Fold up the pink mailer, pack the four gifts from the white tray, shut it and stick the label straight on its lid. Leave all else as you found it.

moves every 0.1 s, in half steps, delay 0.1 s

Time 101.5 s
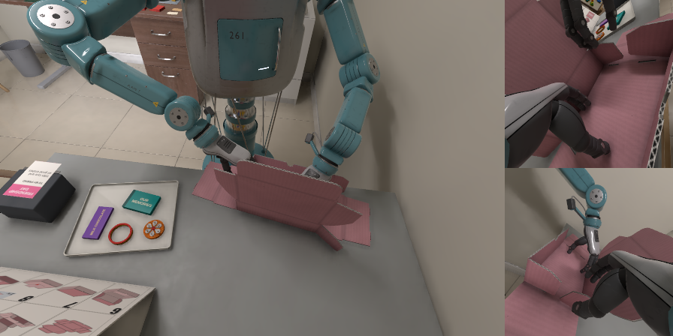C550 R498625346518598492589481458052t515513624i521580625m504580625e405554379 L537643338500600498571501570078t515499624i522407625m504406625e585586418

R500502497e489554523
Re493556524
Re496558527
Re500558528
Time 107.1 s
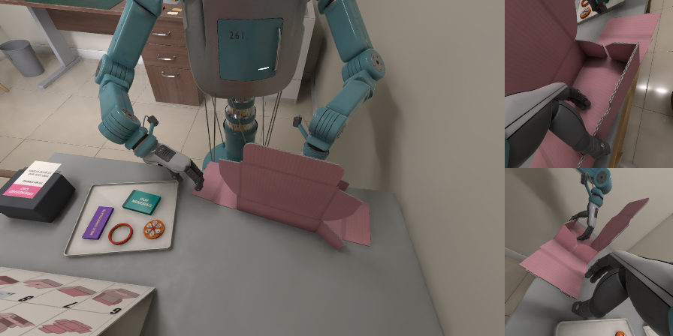C550 R461635352522597495589478459052t515513624i521580625m504580625e398598420 L539639352522594526559466573078t515499624i521407625m505406625e585582414

R486516615490518490500 Lm499498500
R486518612491518492500e479484644 Lt498495501i502500501m499499500
R487532599491516492500e497484632
R488552581493512493500e508484606 Lt499496501
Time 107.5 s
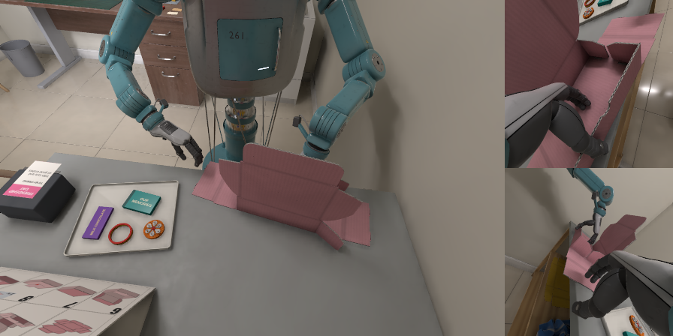C550 R457638375527595484581469450052t515513624i521580625m504580625e389596450 L539640352520595525558468575077t513498624i521407625m504406625e586582415

R493582547497508497500 Lm500501500
R502604516 Li501501500
R513602496 Lt500496501
R524580490 Lm500501500
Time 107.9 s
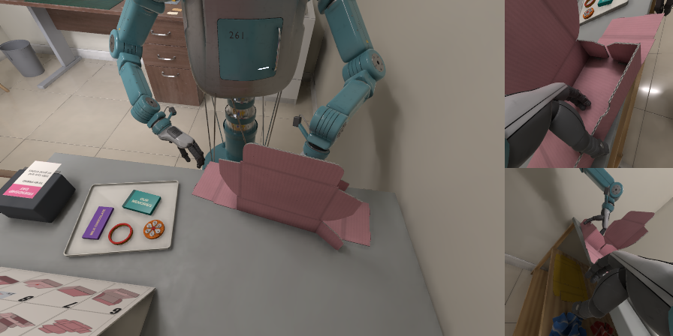C550 R457656384528594481577466447052t515513624i521580625m504580625e392596464 L539640352520595525558468575078t513499624i521407625m504406625e586582415

R532538490 Lt500495501
R534496488 Lt500494501
R523466491 Lt501494501
R511450494
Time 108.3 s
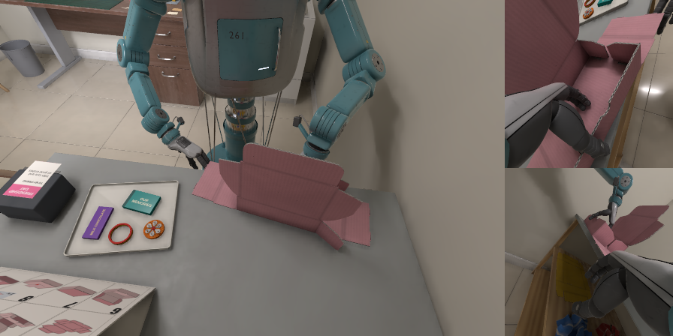C550 R463661382528594481578466447052t515513624i521580625m504580625e397601461 L539640352520595525558468575078t514500624i521407625m504407625e586582415

R510444496 Lt501493500
R513444493
R517446489499496499500e506506497
R520448483497494497500 Lt500494501
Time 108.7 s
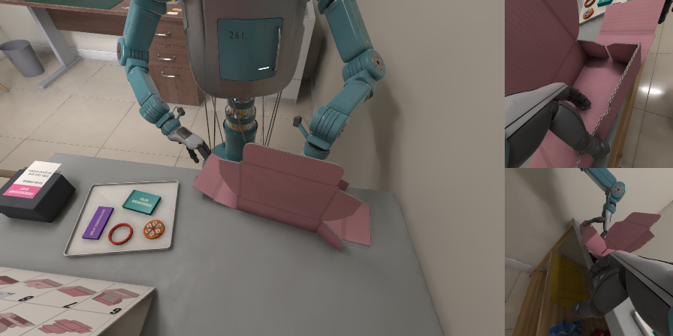C550 R465650381528594481578466447052t515513624i521580625m504580625e397601462 L540640352520595525558468575077t515499624i521407625m504407625e586582415

R520454472496488493500 Li501502501
R518462462493482487500
R518476459490480479500 Lt499494501
R519488460487482470500m500501499
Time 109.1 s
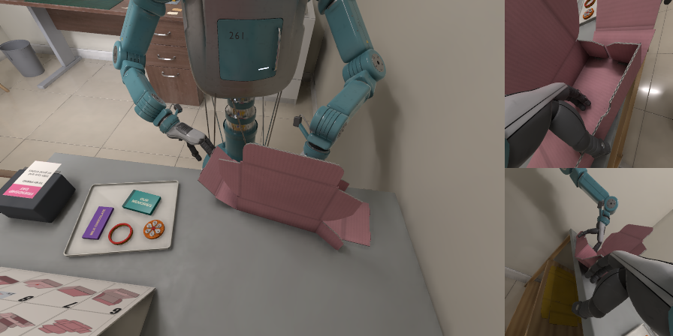C550 R469640375536591480580458457052t515513624i521580625m504580625e396601455 L539640352520595525558468575077t516499624i521407626m504407625e586583415

R524494462486484466500e531522471
R528496460486486466500m500502500 Lt499495501i500502501
R535496459484488465500 Li500502500
R542496457484490465500
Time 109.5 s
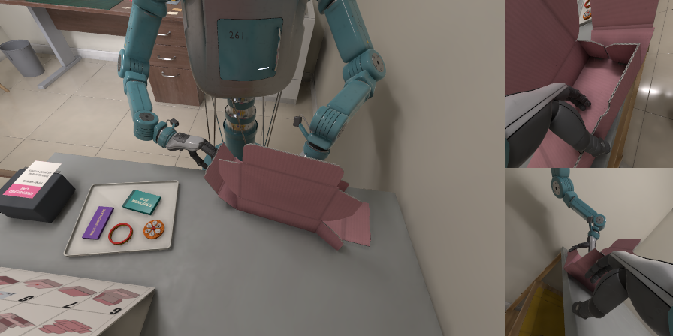C550 R476638367559577477572436471052t515513624i521580625m504580625e401605448 L539640352520595525558468575077t516499625i521407626m504407625e586582416

R551496460487492468500
R555496461490494473500
R558494470493496485500 Lt499494500
R556490477 Li501502501
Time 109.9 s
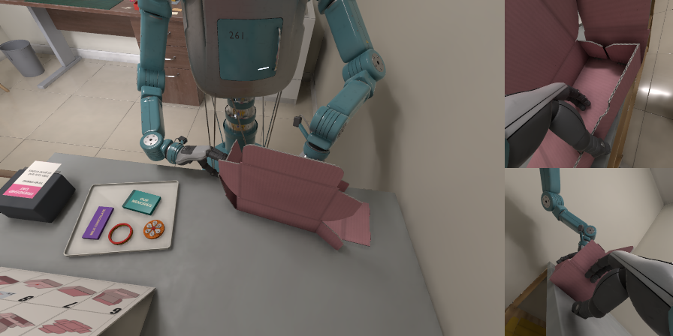C550 R487636359576560474557420481052t515513624i521580625m504580625e416612440 L539640352520595525558468575078t515500625i521407625m504407625e586582415

R545484480
R535480481
R531476483503500506500m500509501
R531474486504500507500m500510501 Lt499496501
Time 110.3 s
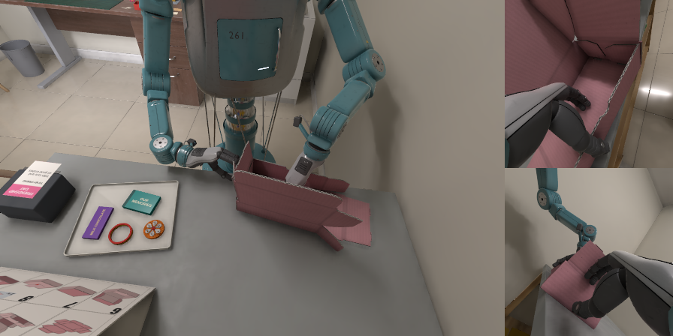C550 R494633356577559474556419482047t515513624i521576625m504574624e421613436 L540640352520595525558468575076t515498624i520407625m504407625e586582415

R535476487504500510500i500507501m500511502
R539480488504500513500i500510501m500511502 Li503500501
R542486488507500518500i500512501m499513502
R542492488509498523500i500513501m499514502 Lt501496501i504495500m500499501
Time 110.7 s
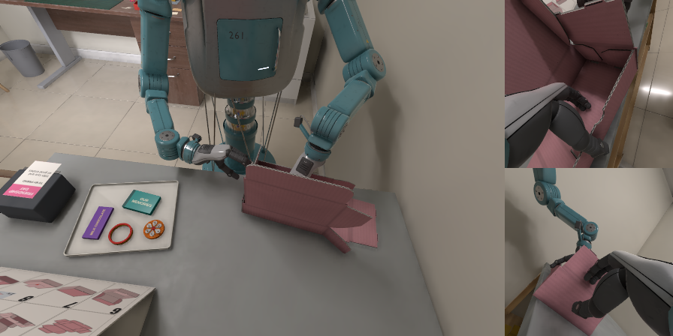C550 R500629354572565476562424480046t515513624i521573624m504576624e420612432 L540640352520595525557468575072t514498625i519414626m504408625e586582416

R537498491510498530500i500514501 Li505492499
R528504494512500534500i501515501m500514503 Lt502497500i505489499
R524508496512500537500i501515501m500514503 Lt502498500i505487499m501496501
R523516497513500538500i501514501 Li504486499m501495501
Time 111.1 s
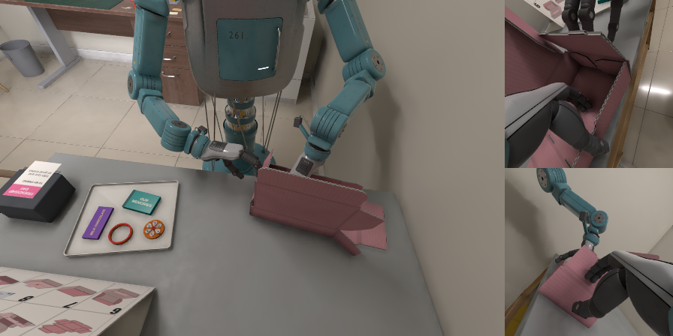C550 R504628353557580481576440475051t515513624i521578625m504581625e416608423 L541640352521594526557467575068t515496625i521415626m503411625e586582415

R523522497515500539500 Li504485499m501494501
R518522496516500538500i501506500m500506501 Lt500501500i504483498m501493501
R510524496513500538500i500494500m500502501 Li503482498m501493501
R507528496513500535500i500491499m500497500 Lt499503499i503481497m501493500
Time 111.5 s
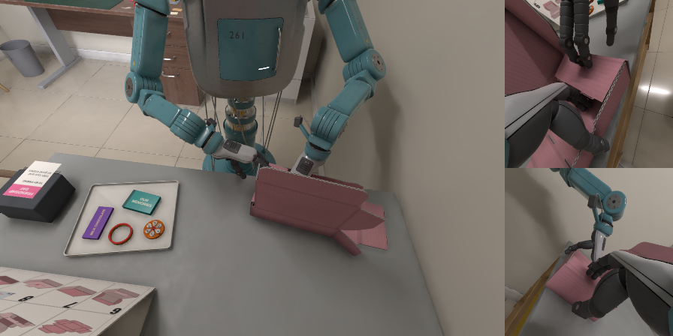C550 R507631352535593488588463471063t515513624i522590626m504592626e419606414 L541640352521594526557467575069t516496625i522414626m504410625e586582415

R503522497509502525500i500490499m500493500 L497522509507502499500i503480496m501492500
Ri500491500m500492500 Li502479496
R496514499503500506500i500492500m500493499 Lt500501500i502479496m501492501
R494514500i499493500m500493499 Li501479496
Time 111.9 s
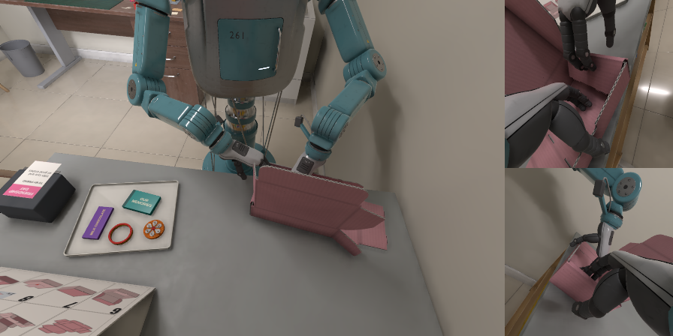C550 R508633352523597492592476470056t515513624i521583625m504586627e423604409 L541640352521594526557467575074t515499624i522411626m504408625e586582416

Ri499493500m500494499 Li501479496
Rm500495499 Li501481496
Rm501495499 Li500483496
hold
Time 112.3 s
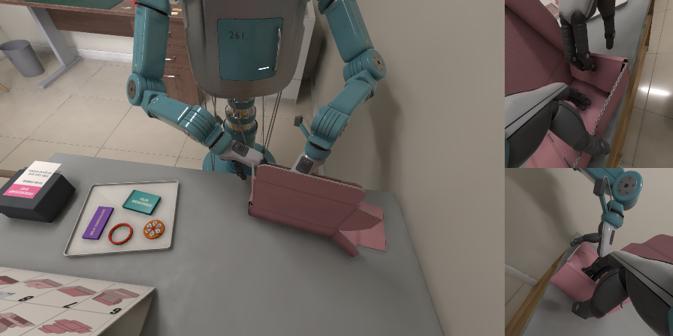C550 R508633352523597492592476470052t515513624i520580625m504581625e423604409 L540640352520595525558468575078t515499624i522406625m505407625e586582416

Ri501496500
Li500484496m500494500
Li499485496
R504510496503500506500i500497501
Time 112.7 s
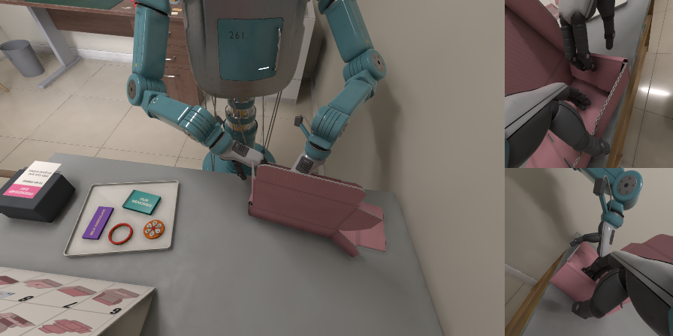C550 R508633352523597492592476470052t515513624i521579625m504581625e423604409 L540640352520595525558468575078t515499624i522406625m504407625e586582416

R513510490503500508500 Li499485497
R520508486503500508500 L499524504m501495501
R521510484503500508500 Li499486498
R521514487503498508500i500500499
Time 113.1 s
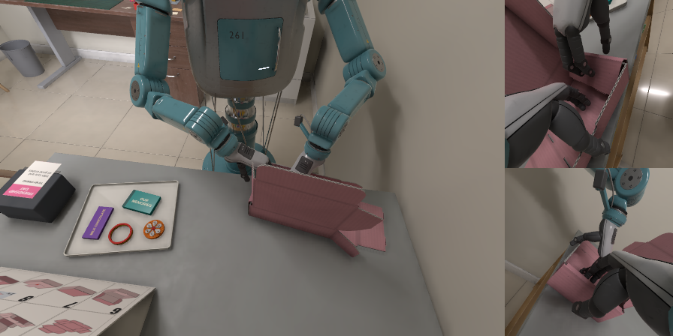C550 R511633350518598494593481470049t515513624i521577626m505578625e427603406 L540640353520595525558468575078t515499624i521406625m504406625e586582416

R521518490503500508500m499501500
R513514493501500507500i500501499m499502500
Ri500502500m499502501 Li500485496
Rm500502501
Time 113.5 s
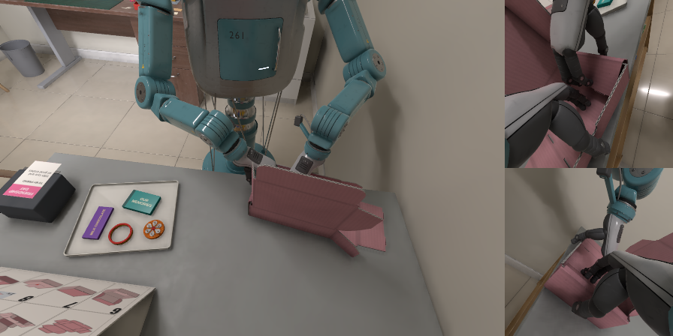C550 R514636349513599495595486471050t515513624i521578625m504579625e432602403 L540640352520595525559468575078t515499624i521407626m504406626e586582416

Ri500502500 Lm500496500
Rt500502500i501500500
R499506496503500503500t500505500i500500501m500499500
R497510497503500506500t500505500i500500501
R496512499503500508500t500505500 Li500486496m501496500
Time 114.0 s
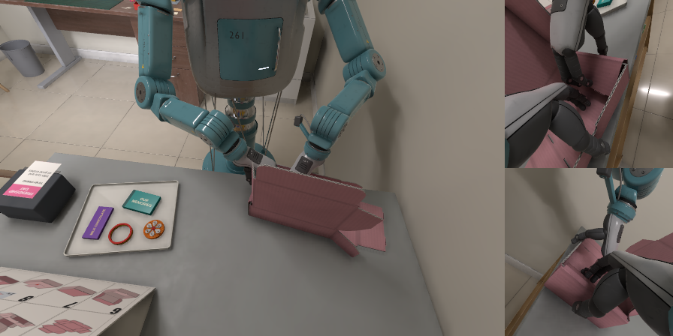C550 R514636349513599496595487471050t515515624i522580625m504581626e432602403 L540640352520595525558468574078t515499624i521407626m504406625e586582416

R494512497503500508500t500504500 Lm501497500
R494510497504500510500t500504500i500500499
R493510499504500510500t500503500
R493510499504500510500t500503500 Li500486498m500497501
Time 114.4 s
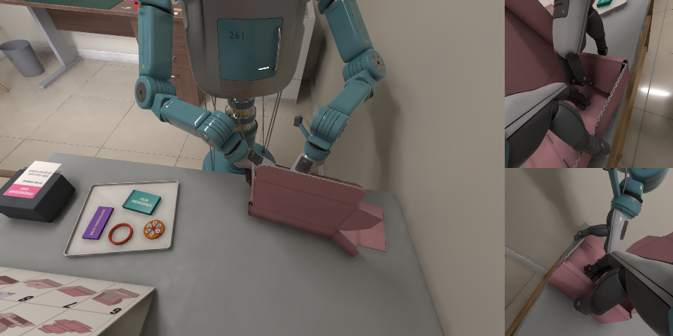C550 R513638349507600498595493470045t515520624i521580626m504580626e433601402 L540640352520595525558468574078t515499624i521407624m504407625e586583416

R493510499504500510500t500503500
R496508499503502508500t500503500
Rt500503500 Lm500497501
Rt500503500 Li501486497
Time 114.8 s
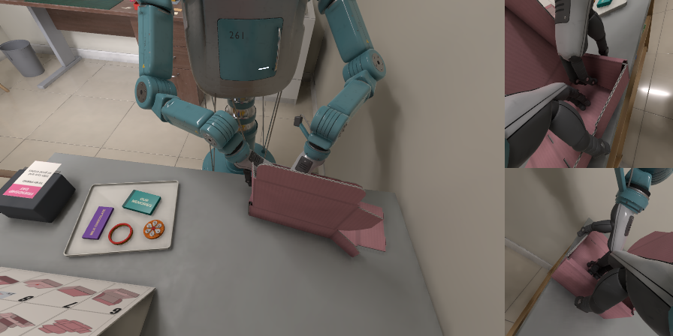C550 R511639350500600500595500470042t515524624i521580625m504580626e434600400 L540640352520595525558468574078t515499624i521407625m504407625e586582416

Rt500503500 Lt499499500
Rt500503500
Rt500503500 Lm500497501
Rt500503500
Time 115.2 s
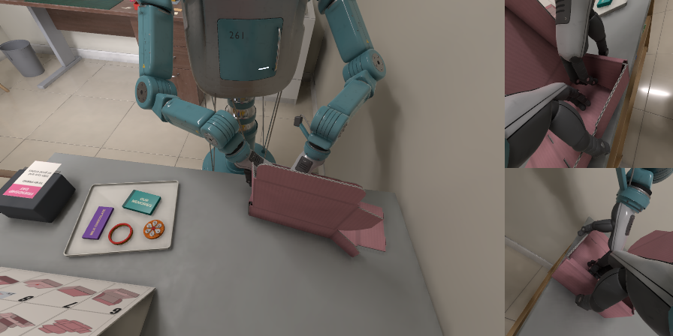C550 R511639350500600500595500470038t516527624i521580625m504580626e434600400 L540640352520595525558468575077t515499624i521407625m504407625e586582416

Rt500503500 Lm500498501
Rt499503500
hold
Rt500502500
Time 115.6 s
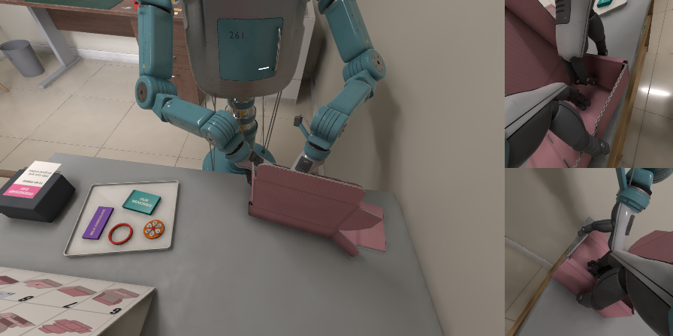C550 R511639350500600500595500470034t515531624i521580625m504580626e434600400 L540640352520595525558468575077t515499624i521407625m504407625e586582416

Rt500502500
Rt500503500 Lt500500501i501486498
hold
Rt500501500
Rt501508497i499493500m500496499
Rt502518493i499486498m500492498
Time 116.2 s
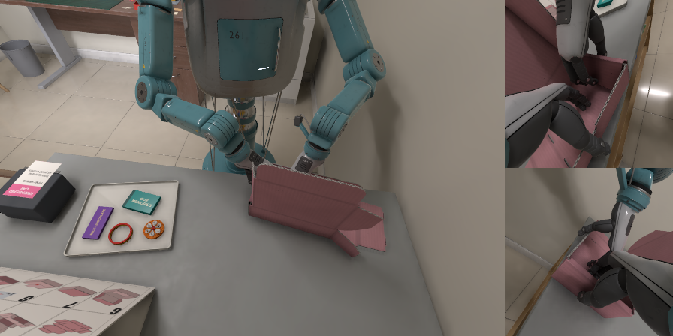C550 R511639350500600500595500470032t515533625i521580625m504580626e434600400 L540640352520595525558468575078t515500625i521407626m504407626e586582416

Rt503524489i499482497m500490497
Ri500486497m500492498 Lt501498499i501486496
Rt502521491i500489498m500495499
Rt502520492m500497500
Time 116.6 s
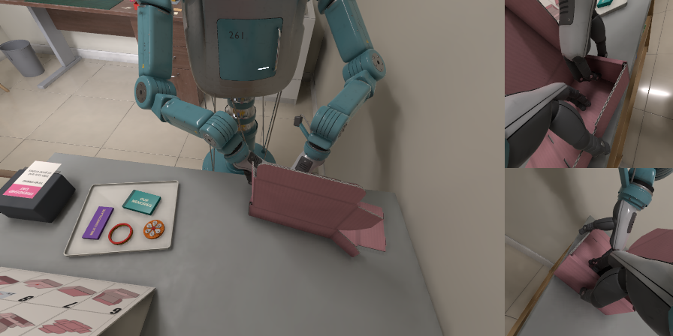C550 R510640350499600500595501469013t516541621i521568624m504570623e433600400 L540640352520595525558468575076t515499625i521408626m504407626e586582416

Li502485497
Rt502520492i500492498m500497500 Lt500501500
hold
hold
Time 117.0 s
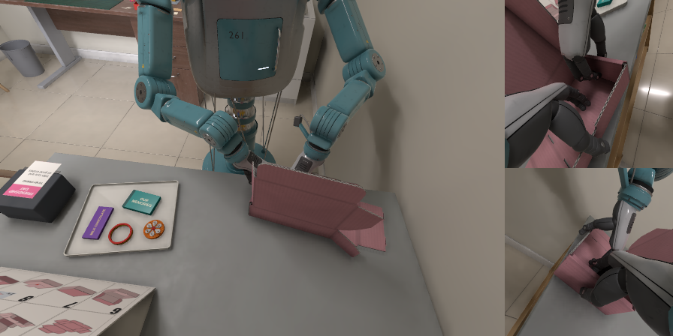C550 R510639350499600500595501469012t516541622i521568624m504569623e433600400 L540640352520595525558468575076t516498624i521407625m504407625e586582416

hold
Rt501520491
hold
hold
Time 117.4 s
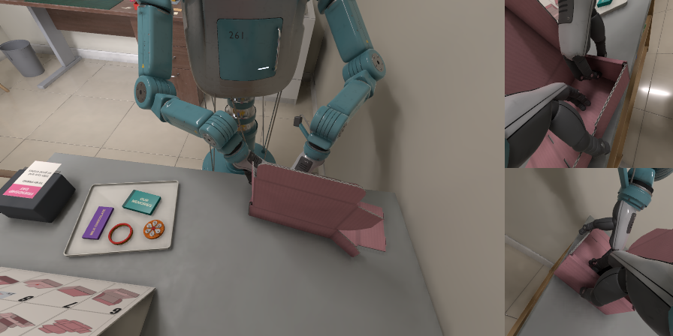C550 R510639350499600500595501469011t516542622i521567624m504568623e433600400 L540640352520595525558468575077t516499624i521407625m504407625e586582416

R507498496 Li501486497m500497500
R506498497t501519491
R504498499
R503498497t501520492i500491498m501495499
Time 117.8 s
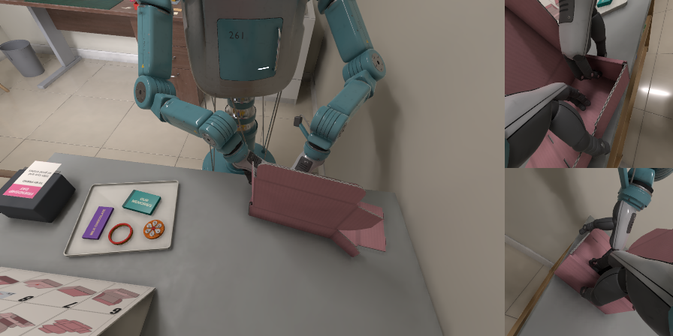C550 R509639350499600500595501470009t515543622i521567624m504568623e433600401 L540640352520595525558468575077t515499624i521407625m504407625e586582416

Li501487498
Rm500495498
Rt501519492i499492498m500496499
Ri499491497m500495498
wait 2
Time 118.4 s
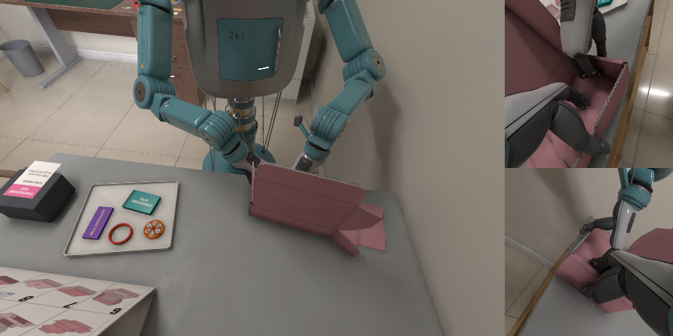C550 R509639350499600500595501469004t515545623i521564624m504565623e432600401 L540640352520595525558468575077t515499624i521407625m504407625e586582416

L503480508
L504438510507502496500m500498500e515470484
Rt502519491i500490497m500494498 L503414497499510501500i501500500m500501500
Ri500489497 L503424494493520507500i499510502m500502500
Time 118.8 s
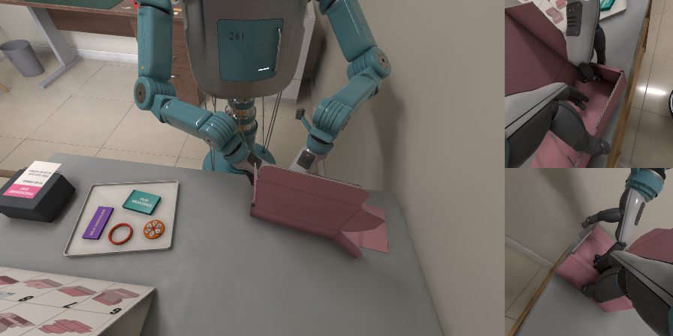C550 R510639349499600500595501470004t515547622i521565624m504566623e433600400 L540632353521594527559466573084t516499624i522395623m504405625e588580415

Rt501517492 L504454490490528513500i499511502m500502500
Rm500492497 L507478484490530516500i499508501
L505492483489532517500m500501500
L505496483487532516500
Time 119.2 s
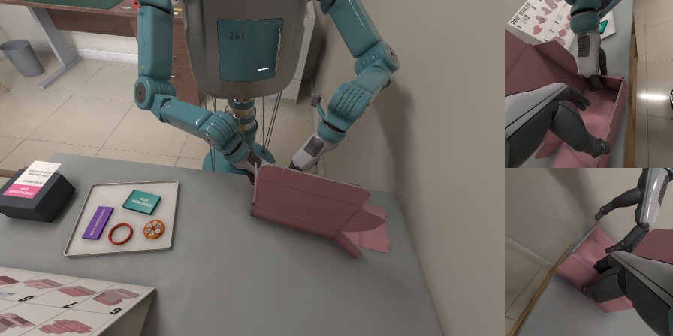C550 R510639350500600500595500470004t515547622i521565624m504566623e433600401 L541623350516597516575478562078t516499624i521406625m504407625e592576415

L507498484487532516500
L506498486487530516500
L504500490492518511500
hold
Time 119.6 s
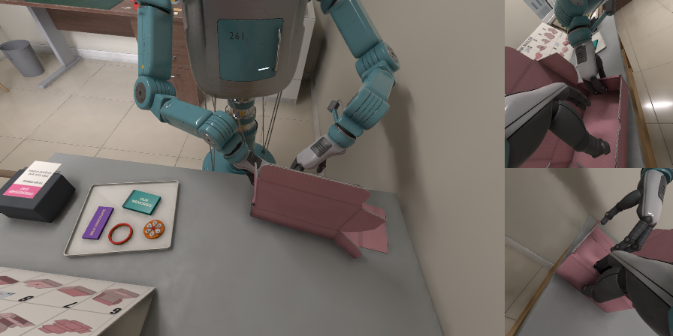C550 R510639350500600500595500470004t515547622i521565624m504566623e433600401 L542622347507600504589492545077t516499624i521407625m504407625e593577416

hold
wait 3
L499498501
L500498503
hold
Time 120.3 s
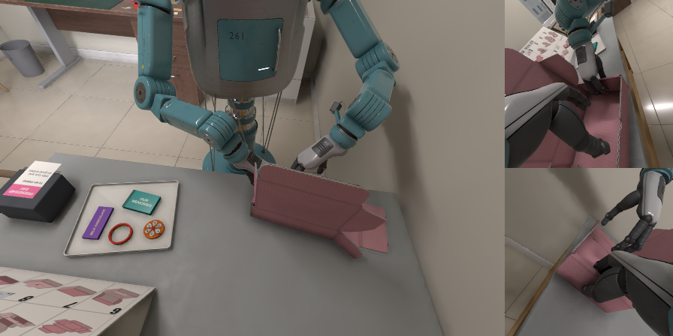C550 R510639350500600500595500470004t515547622i521565624m504566623e433600401 L542622347506600504589493545077t516499624i521407625m504407625e594577416

hold
hold
L497500509499516504500t500493500i500506500m500506500
Rt501516493m500491496 L495498517499530507500t500488500i500511500m500511500
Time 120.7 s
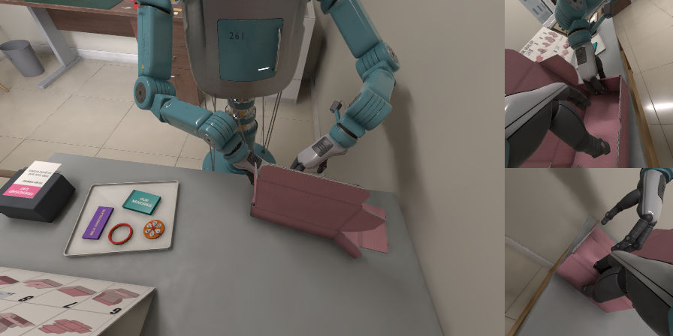C550 R510639350500600500595500470004t515547622i521565624m504566623e433600401 L542622347506600503590493544077t516499624i521407625m504407625e594577416

L493498521497536509500t500487500i500512500m500512500
L493498521499536510500t499488500i500512500m500512500
L492500520499536510500t499490500i500512500m500512500
L487500521500536508500t500491500i500512500m500512500
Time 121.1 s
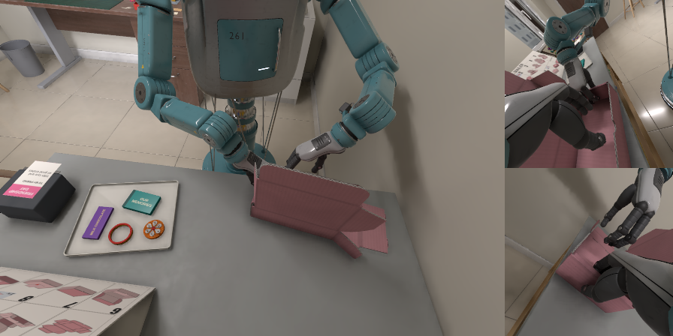C550 R510639350500600500595500470004t515546623i521565624m503566623e433600401 L540622351500600501598500519047t515484624i521422625m504422625e594578417

L473500524500536506500t500491500i500512500m500512500
L455500526500534503500t500491500i500505500m500507500
L431506528500528500500t500491500i500506500m500506500
L417512528499520499500t500499499i500504499m500502499
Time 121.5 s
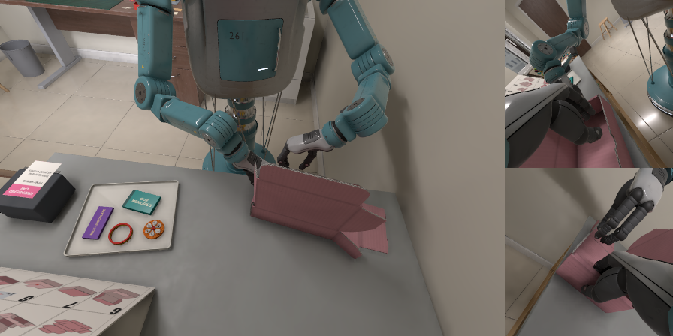C550 R510639350500600500595500470004t515546623i521565624m503566623e433600401 L533622356496600501600504494024t515474624i521434626m504435625e590578415

L432520520499512499500t501491497i500510497m500506498
L461524512t500498500i500501500m500501500
L483522503t500494499i500503500m500502500
L494518500t501488497i500506498m500503499
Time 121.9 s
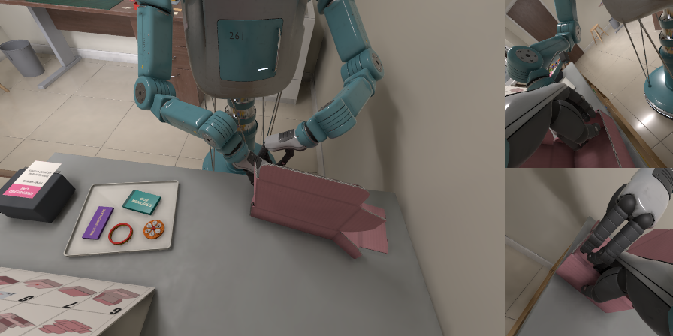C550 R510639350500600500595500470004t515546623i521565624m503566623e433600401 L521626360497600500599503486013t516468623i521440624m504439625e583581413

L500516500t500503501i500498501m500499501
L500514500t500499500i500501500m500501500
L500516500t499507503i500494502m500496502
Ri500488497m501490496 L500520500m500495502
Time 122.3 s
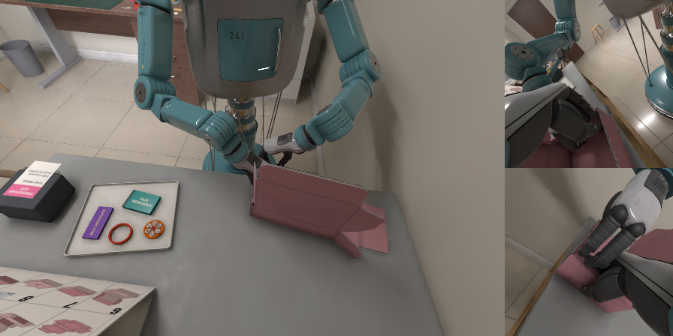C550 R510639350500600500595500470004t515546623i521565624m503566623e433600401 L521628359496600500599503487007t516465623i521443624m504442623e582582413

L500518503i500493502m499493503
Lt500501500i500494501m499492503
Li500495501m499493503
Rt501520491i499491497m500492496 L501514501503500497500m500493503
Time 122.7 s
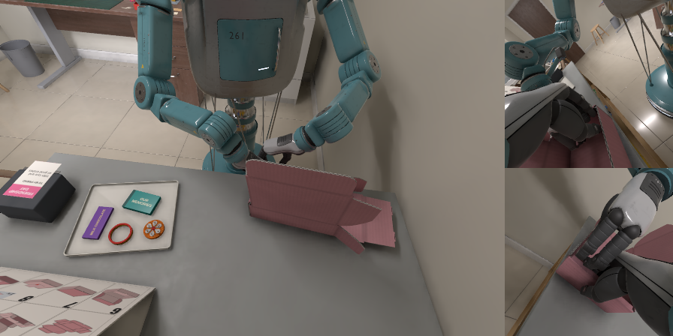C550 R509639350500600500595501470004t515544623i521563624m504564623e433600401 L520629360496600500599504486015t515468625i521438625m504439624e582582413

Li501497501
hold
L501512501
L501502501i500499500
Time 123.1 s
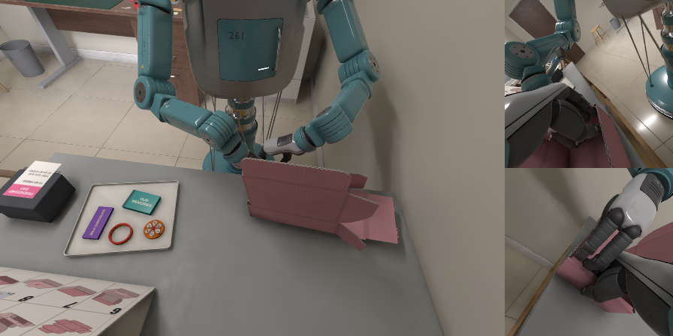C550 R509639350500600500595501470004t514544624i520563624m504564622e433600401 L520629360495600500599505486017t515468624i521435626m504437625e582582413

L500490500i500501500
L499478501500500500500i500502499m500498501e508486494
L497472500i500503499m500498501
L500482500m500500501
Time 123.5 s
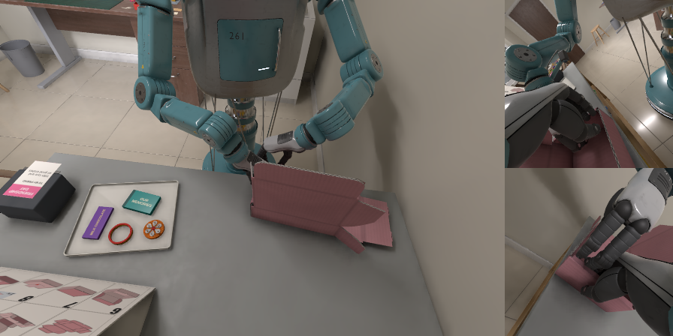C550 R510639350500600500595500470004t514545623i521564624m503564623e433600401 L520626360496600500599504486018t515468624i521437625m504435627e583581413

Ri500489497m501491496 Lm500503499
hold
Lm500503498
hold
